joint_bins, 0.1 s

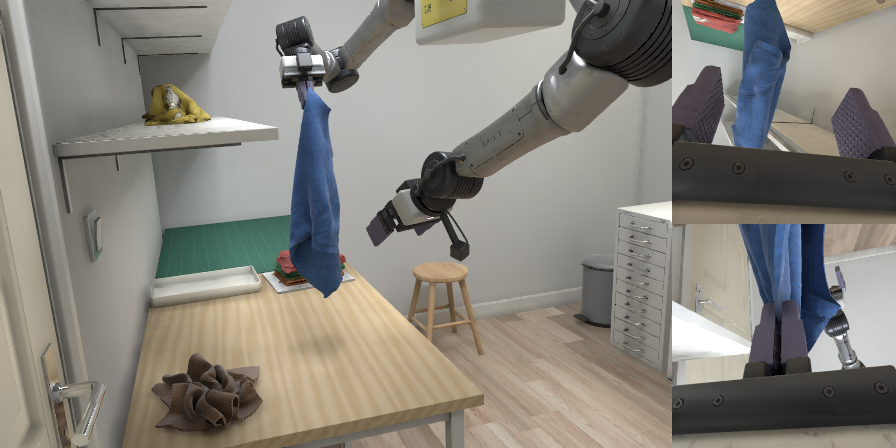R joints 29 57 -42 137 78 -78 -27, 336 -182 580, 0 50 -87, -100 -1 0, 3. L joints 18 58 -83 115 17 -10 12, 257 154 345, 27 -74 -62, 94 34 0, 91. Torso joints 764. Base. Camera 592 1068 576, -23 -95 -22, -97 25 -6

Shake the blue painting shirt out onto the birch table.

127 128 128 128 126 128 130 1 128 128 127 128 118 127 138 248 128 128 128 128
